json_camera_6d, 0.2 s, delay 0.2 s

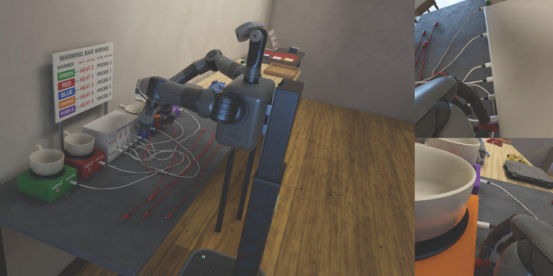R -255 -82 2037, -42 74 53, 61 -20 77, 0, tips 15 37 107, 25 56 109, 6 45 64, -14 43 56. L -336 -39 1762, -35 69 63, 4 -66 75, 0, tips 16 -34 108, 25 -55 110, 6 -45 63, -14 -43 56. Base. Camera 827, 13 -90 -41
{"right": {"position": [-0.255, -0.082, 2.037], "rotation": [-0.666, -0.649, 0.369, 0.614, -0.195, 0.765], "gripper": 0.000, "thumb": [0.015, 0.037, 0.107], "index": [0.025, 0.056, 0.109], "middle": [0.006, 0.045, 0.064], "ring": [-0.014, 0.043, 0.056]}, "left": {"position": [-0.336, -0.039, 1.762], "rotation": [-0.935, -0.290, -0.205, 0.039, -0.659, 0.751], "gripper": 0.000, "thumb": [0.016, -0.034, 0.108], "index": [0.025, -0.055, 0.110], "middle": [0.006, -0.045, 0.063], "ring": [-0.014, -0.043, 0.056]}, "base": [0.000, 0.000, 0.000]}

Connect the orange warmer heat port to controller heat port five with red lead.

{"right": {"position": [-0.254, -0.082, 2.037], "rotation": [-0.669, -0.649, 0.363, 0.606, -0.194, 0.771], "gripper": 0.000, "thumb": [0.018, 0.045, 0.103], "index": [0.024, 0.047, 0.104], "middle": [0.006, 0.045, 0.064], "ring": [-0.013, 0.043, 0.056]}, "left": {"position": [-0.349, -0.041, 1.766], "rotation": [-0.935, -0.291, -0.204, 0.041, -0.659, 0.751], "gripper": 0.000, "thumb": [0.023, -0.058, 0.093], "index": [0.023, -0.032, 0.091], "middle": [0.006, -0.045, 0.063], "ring": [-0.014, -0.043, 0.056]}, "base": [0.000, 0.000, 0.002]}
